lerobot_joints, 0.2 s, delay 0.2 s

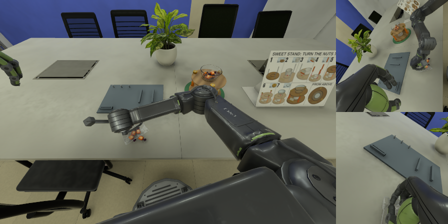R joints 75 5 -91 102 -140 90 -72, 429 108 19, -5 19 -98, 99 -12 -7, 0, tips 17 34 106, 20 47 106, 7 45 63, -10 43 56, -22 42 51. L joints 126 67 -92 90 125 -89 -29, 425 313 339, 0 0 -100, -48 88 0, 29, tips 15 -25 125, 24 -68 125, 7 -69 125, -10 -40 66, -21 -39 59. Torso joints 292. Base. Head -16 50. Camera 96 -18 506, 61 -17 -77, -27 -96 0
{"right_j1.pos": 75.0, "right_j2.pos": 4.7, "right_j3.pos": -91.0, "right_j4.pos": 101.6, "right_j5.pos": -139.5, "right_j6.pos": 90.2, "right_j7.pos": -72.3, "right_grip.pos": 0, "right_thumb_x.pos": 16.9, "right_thumb_y.pos": 34.4, "right_thumb_z.pos": 106.3, "right_index_x.pos": 19.9, "right_index_y.pos": 47.2, "right_index_z.pos": 106.0, "right_middle_x.pos": 6.7, "right_middle_y.pos": 44.7, "right_middle_z.pos": 62.8, "right_ring_x.pos": -9.8, "right_ring_y.pos": 42.6, "right_ring_z.pos": 55.7, "right_little_x.pos": -21.9, "right_little_y.pos": 41.7, "right_little_z.pos": 51.1, "left_j1.pos": 125.5, "left_j2.pos": 67.3, "left_j3.pos": -91.5, "left_j4.pos": 90.1, "left_j5.pos": 124.9, "left_j6.pos": -89.1, "left_j7.pos": -29.2, "left_grip.pos": 30, "left_thumb_x.pos": 14.8, "left_thumb_y.pos": -25.0, "left_thumb_z.pos": 124.7, "left_index_x.pos": 23.7, "left_index_y.pos": -68.4, "left_index_z.pos": 125.3, "left_middle_x.pos": 6.6, "left_middle_y.pos": -68.6, "left_middle_z.pos": 124.8, "left_ring_x.pos": -9.7, "left_ring_y.pos": -40.1, "left_ring_z.pos": 65.7, "left_little_x.pos": -21.1, "left_little_y.pos": -38.7, "left_little_z.pos": 59.2, "t1.pos": 292.1, "forward.pos": 0.0, "left.pos": 0.0, "turn_left.pos": 0.0, "pan.pos": -15.6, "tilt.pos": 50.4}

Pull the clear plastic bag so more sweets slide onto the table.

{"right_j1.pos": 72.8, "right_j2.pos": 14.6, "right_j3.pos": -84.0, "right_j4.pos": 109.2, "right_j5.pos": -137.6, "right_j6.pos": 80.5, "right_j7.pos": -70.7, "right_grip.pos": 0, "right_thumb_x.pos": 18.9, "right_thumb_y.pos": 41.4, "right_thumb_z.pos": 101.3, "right_index_x.pos": 22.0, "right_index_y.pos": 38.2, "right_index_z.pos": 100.0, "right_middle_x.pos": 6.7, "right_middle_y.pos": 44.7, "right_middle_z.pos": 62.7, "right_ring_x.pos": -9.9, "right_ring_y.pos": 42.8, "right_ring_z.pos": 55.4, "right_little_x.pos": -21.3, "right_little_y.pos": 41.0, "right_little_z.pos": 51.4, "left_j1.pos": 125.5, "left_j2.pos": 67.3, "left_j3.pos": -91.5, "left_j4.pos": 90.1, "left_j5.pos": 124.9, "left_j6.pos": -89.1, "left_j7.pos": -29.2, "left_grip.pos": 30, "left_thumb_x.pos": 14.7, "left_thumb_y.pos": -25.1, "left_thumb_z.pos": 124.7, "left_index_x.pos": 23.7, "left_index_y.pos": -68.4, "left_index_z.pos": 125.3, "left_middle_x.pos": 6.6, "left_middle_y.pos": -68.6, "left_middle_z.pos": 124.7, "left_ring_x.pos": -9.7, "left_ring_y.pos": -40.1, "left_ring_z.pos": 65.0, "left_little_x.pos": -20.5, "left_little_y.pos": -39.0, "left_little_z.pos": 58.4, "t1.pos": 292.1, "forward.pos": 0.0, "left.pos": 0.0, "turn_left.pos": 0.0, "pan.pos": -15.6, "tilt.pos": 50.4}
